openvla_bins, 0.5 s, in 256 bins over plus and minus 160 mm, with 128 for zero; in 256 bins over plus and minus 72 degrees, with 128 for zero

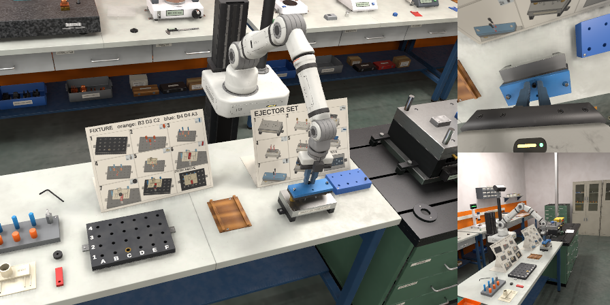R 290 100 1555, -8 78 63, 98 -4 18, 15. Base. Camera 1150, 8 -77 -63

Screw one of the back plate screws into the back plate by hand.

127 128 128 126 149 145 18 128 128 128
